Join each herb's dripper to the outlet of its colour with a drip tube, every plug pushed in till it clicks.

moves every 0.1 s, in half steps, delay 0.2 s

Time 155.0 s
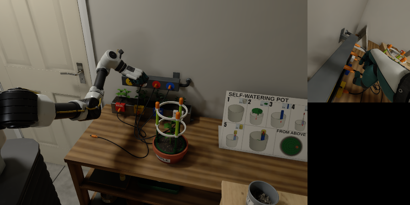C533 R479640517526595519595479476012t517528607i517566608m506543574r490540566l479539559e426633442

R427524453497442503500
R421542454498440506500
R417552455496438507500
R418558454496440507500
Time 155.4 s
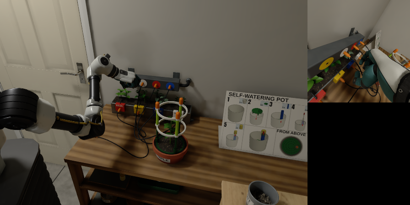C533 R467642509516595526597480511012t517528607i517566608m506543574r490540566l479539559e431646427

R418560454496442507500
R421562454496442507500
R426562455496446507500
R428568454497448510500
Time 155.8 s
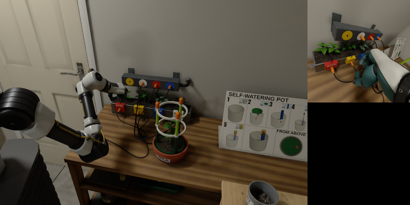C533 R449655499500596527584485552012t517528607i517566608m506543574r490540566l479539559e438655405

R431574454495450512500
R437576457495454512500
R443582456495456515500
R452578461497464513500
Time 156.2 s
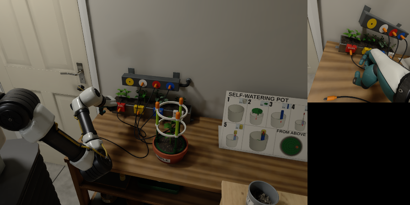C533 R433670489485597521558491581012t517528607i517566608m506543574r490540566l479539559e444657386

R462570467497470513500
R470562474498476511500
R477548480499482510500
R484530489500490506500
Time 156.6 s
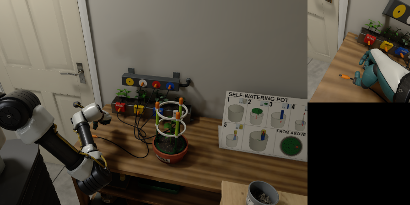C533 R422687480472595512534498594012t517528607i517566608m506543574r490540566l479539559e446656374

R493510496
hold
hold
hold
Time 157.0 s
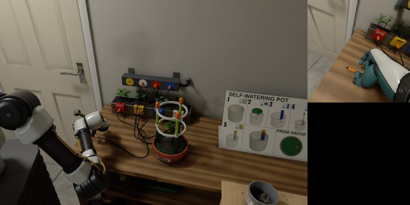C533 R419694477467594509526500597012t517528607i517566608m506543574r490540566l479539559e445656370

hold
R499498502
R499498504
hold
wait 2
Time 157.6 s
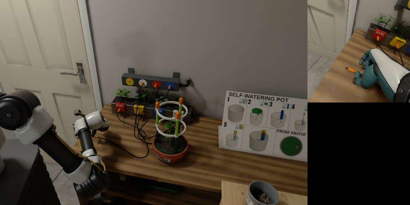C533 R419694478467594509526500597012t517528607i517566608m506543574r490540566l479539559e445656370

R497512500
R497526500
R496532499
R497532500
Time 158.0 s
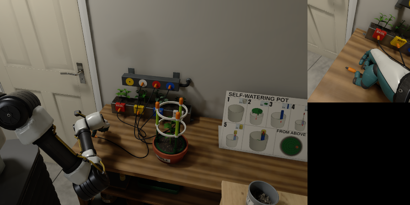C533 R419696478467594509526500597012t517528607i517566608m506543574r490540566l479539559e444657370

R497528500500502500500
R498524499
R498518499
R500512500
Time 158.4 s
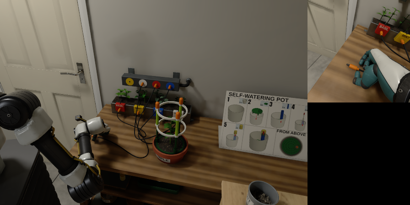C533 R419702478467594510527500596012t517528607i517566608m506543574r490540566l479539559e440659369

R499504502
hold
Rt500504500i500495500
hold
Rt500504500i501495500
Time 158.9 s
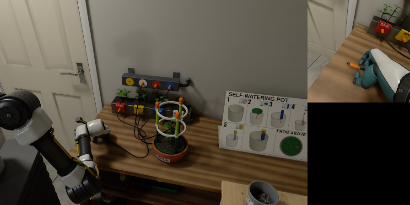C533 R419705478467594510527500596012t517528606i517566608m506543574r490540566l479539559e438660369

Rt500503500i501495500
Ri501495500
Rt500502500i501495500
Rt500503500i500495500
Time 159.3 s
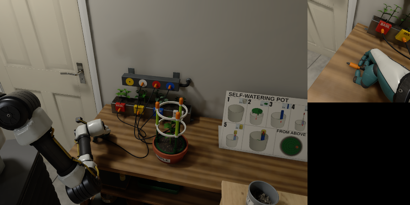C533 R419705478467594510527500596005t518532606i518560608m506543574r490540566l479539559e438660369

Rt500503500i500495500
Rt500503500i500498500
Rt500501499i501497499
Rt500504498i501495497m500500498r500500498l500501498
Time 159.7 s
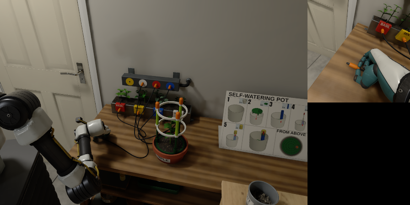C533 R419705478467594510527500596000t518535607i519555608m506543574r490540566l479539559e438660369

Rt500505497i501494496m500500497r500500497l501500497
Rt500504499i500496498m500500497r500500497l501500497
Rt500502499m500500497r500500497l501500498
Rm500500497r500500497l500500498
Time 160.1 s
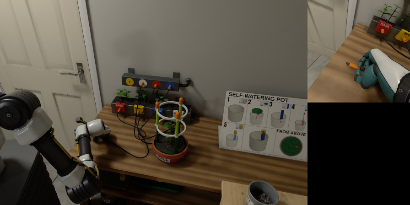C533 R419705478467594510527500596000t518535606i519554608m506544572r490540564l479539558e438660369

Rt500503499m500500497l500501498
Rm500500497r500501498
R497496500t500504499i501496498l500501499
R497484500t500505498i501495497m500501498r500501498l500501498
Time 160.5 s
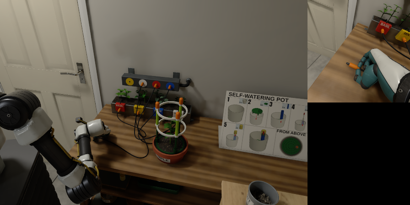C533 R419705478467594510527500596000t518535606i519553608m506544568r490540561l479539555e438660369

R499466502498500499500t500506498i501494497m500501498r500501498
R505450510500506494500m500501497r499501498l500501498
R513436519499512489500r499501498
R518424528499520486500
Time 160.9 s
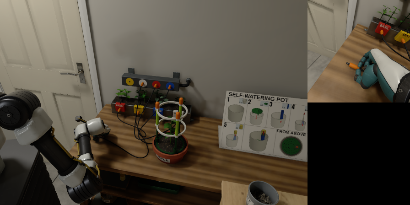C533 R419702478467594509527500596000t518535606i519553608m506545566r490541559l479541553e439660370

R523414535502528486500
R527410539503534487500t501507497i502493496m500500499r500501499l500500499
R533410544505540488500t501508496i502492495
R539416547505546491500t501509495i502490494
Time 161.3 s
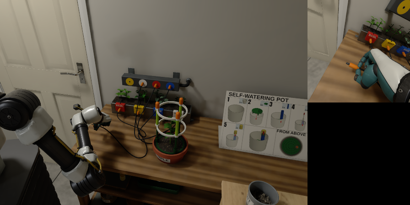C533 R424687483477596513540497591000t518536606i519553608m506545563r490542557l478542552e439660377

R544426551505552494500t501511494
R545440552504552495500t501512494i501489493
R545452549501552496500i503488493
R543458545501554496500
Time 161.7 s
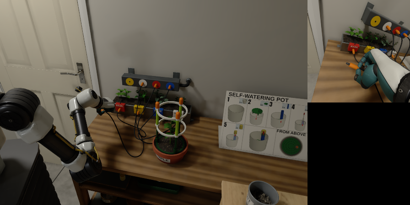C533 R433670493489597522568491573000t517536606i519553608m506545563r490543556l478542551e432662393

R542462544502554494500
R542462544501554493500
R540462542501554493500
R540462539501552493500
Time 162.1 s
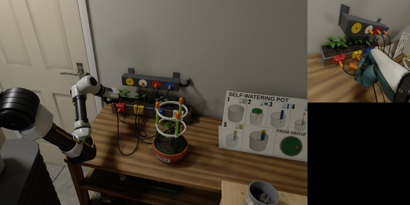C533 R443661503501597526590488542000t517536606i519552608m506545562r490543556l478542551e423659412

R538466535501550493500
R535466530501546493500t501509495i502491494
R529470525501540493500t501506497i501494496
R523474520500532494500
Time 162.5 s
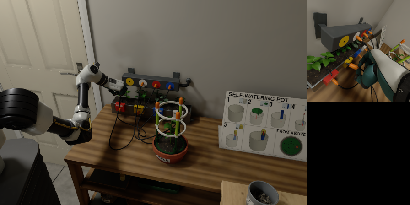C533 R453654512515596523599484505000t517536606i519552608m506545562r490543556l478542551e416650429

R517480514500524494500
R509486508500512497500
R502492501501504498500
hold
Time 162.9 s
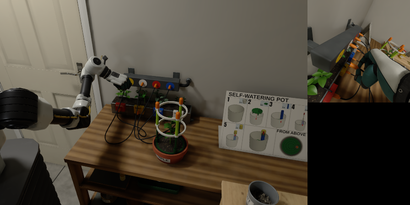C533 R459649517524596518596480480000t517536606i519553608m506545562r490543556l478542551e413640440

hold
hold
hold
hold
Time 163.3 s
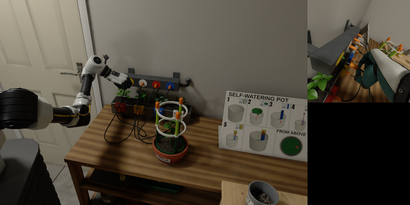C533 R459648517525595518595479478000t517536606i519553608m506545562r490543556l478542551e413639441

R498496496
hold
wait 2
R502496504496502502500
R505496510493504502500
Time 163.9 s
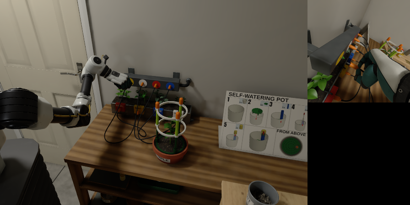C533 R459648517525595518595479478000t517536606i519553608m506545562r490543556l478542551e413639441

R505496512493504502500
R504496511493504502500
R503496508493504502500
R503496505494504500500
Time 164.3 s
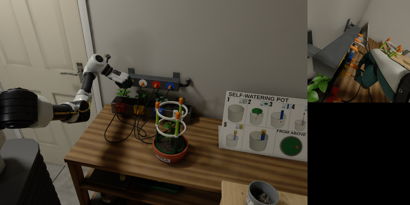C533 R460649519524596513595480477000t517536606i519553608m506545562r490543556l478542551e413636444

R502496504
R500496506
R500496506
R500494506
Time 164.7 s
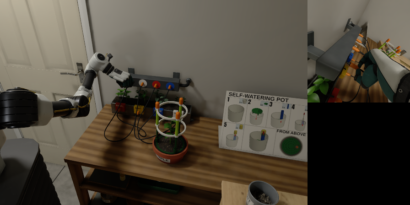C533 R461649521523597509595479475000t517536606i519553608m506545562r490543556l478542551e412631447

R499494504
R498492506
R496492507
R496490507t501507497i501493496
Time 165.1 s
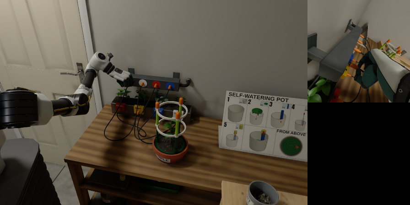C533 R462648523523597509595479476000t517536606i519553608m506545562r490543556l478542551e412629448

Rt502508496i502492495
Rt502510495i502490494
Rt502511495
Rt502512494i501488493
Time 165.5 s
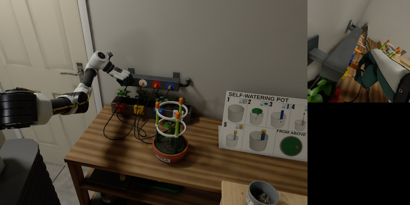C533 R461648523523597509595479475000t517536606i520553609m506545562r490543556l478542551e411627449

Rt502513493i501487492
Rt503515491i503485489
R496494507t504519488i504482486
R497496513i504481486
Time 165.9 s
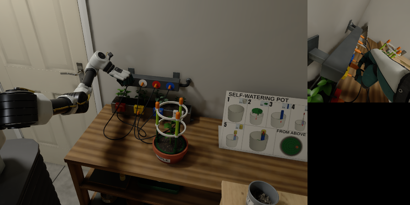C533 R461648524523597509595479475000t516537606i519553609m506545562r490543556l478542551e411627449

R498496514
R500496516
R498494514
R498494514
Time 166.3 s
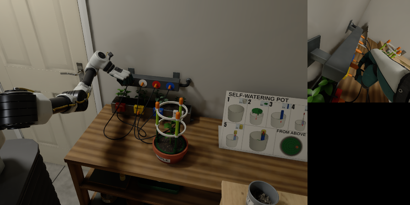C533 R461648524523597508595479475000t516537606i519553608m506545562r490543556l478542551e411626450

hold
hold
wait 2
R497494519
R496492523
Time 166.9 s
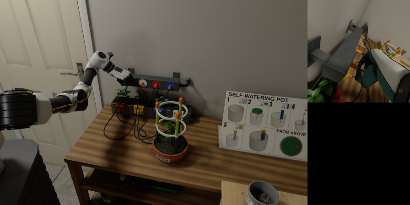C533 R462648525523597508595479475000t516538606i519553608m506545562r490543556l478542551e411625451

R496492526
R497494521
hold
hold
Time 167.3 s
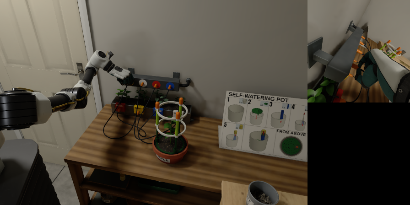C533 R461647526523597508594479475000t516538606i519553608m506545562r490543556l478542551e410623452

R498496511
R499496502
R498498496
R498498490
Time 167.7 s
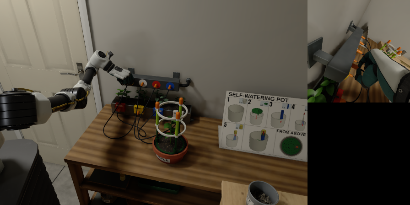C533 R461647526523597509595479475000t516538606i519553608m506545562r490543556l478542551e410623452

R498498490
R499498489
hold
hold
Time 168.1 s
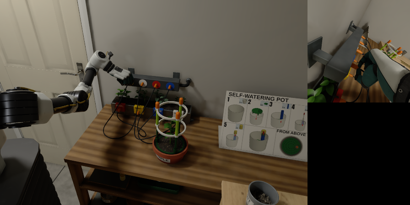C533 R461647525523597509595479476000t517538606i519552608m506545562r490543556l478542551e411626450

hold
R498496496
R498496499
Rt503513492i503489491m500500502r500499502l500499501
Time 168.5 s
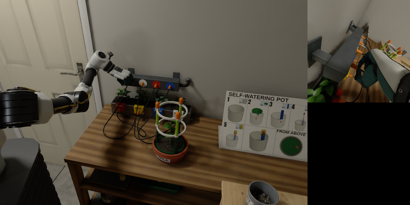C533 R462648525523597509595479476000t517537606i519552608m506545562r490543556l478542551e411627450

Rt501501499i500502497m500499507r500497504l501498505
Rt501492501i499512499m500500507r500498508
Rt500490502i498513500m500499509r500499507l501499507
Rt500490502i498511501
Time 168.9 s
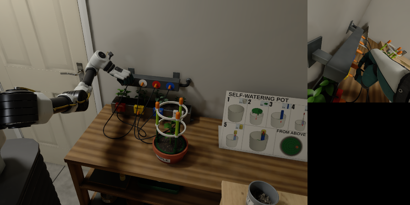C533 R461648525523597509595479476000t517537606i519555607m507544567r490541559l478540554e411626450

Rt500496500i499504501r500500502l500499502
R498496499t500500499r500500501l500500501
R497494497i500499500
R497482495
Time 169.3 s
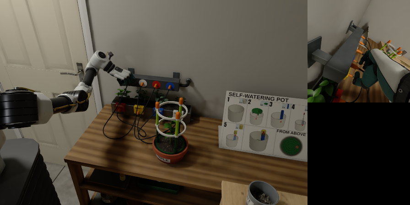C533 R462648525523597509595479476013t517527607i517567608m507543574r490540565l479539559e411626450

R496468489
R502452483503498497500
R510444477507496495500
R528440471511494491500
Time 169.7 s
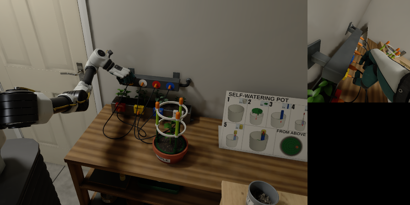C533 R461644524524597509595479476012t517528607i517566608m507543574r490540566l479539560e411626450

R544440467515492486500
R553448466516490485500
R551454468513490485500
R542462473509492487500
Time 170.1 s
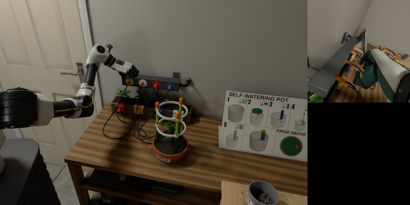C533 R469632519530593519594474479012t517528607i517566608m507543574r490540566l479539560e417631446

R531470479508496491500
R516482487505498494500
hold
hold
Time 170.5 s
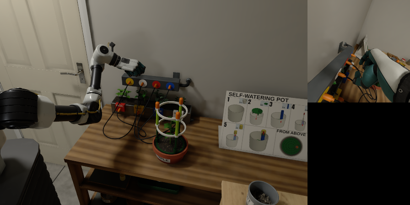C533 R478625514537589527593467481012t517528607i517566608m507543574r490540566l479539560e426635440

hold
R492494491500494500500t499489501i499512500
R484492481500488500500t497481509i498518509
R477490475500482500500
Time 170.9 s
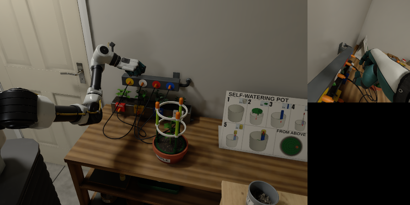C533 R478625514537589527593467482012t517528607i517566608m507543574r490540566l479539560e427635440

R471488472500478500500
R465488467500472500500t500497501
R463488463500470500500
R462486462500468500500
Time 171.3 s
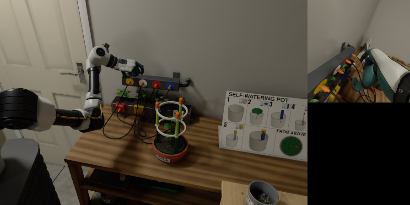C533 R473623509533589532594467496039t514509615i515584617m507543574r490540566l479539560e429640435

R460484463500468500500
R462486465500472500500
R466488469500476500500
R475490476500480500500
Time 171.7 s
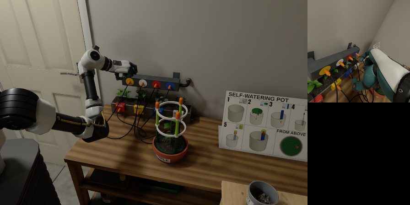C533 R464621502525589539593466517039t515509615i515584617m507543574r490540566l479539560e435645426

R480492483499484502500
R488494490
R494496495500498500500
hold
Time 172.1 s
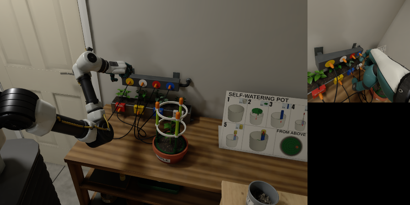C533 R459620498519589542590467530039t515509615i515584617m507543574r490540566l479539560e441646420

hold
hold
hold
hold
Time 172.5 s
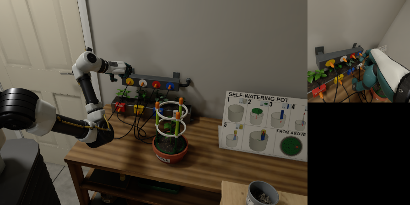C533 R459620498519589542589467530039t515509615i515584617m507543574r490540566l479539560e442646419

hold
hold
hold
hold
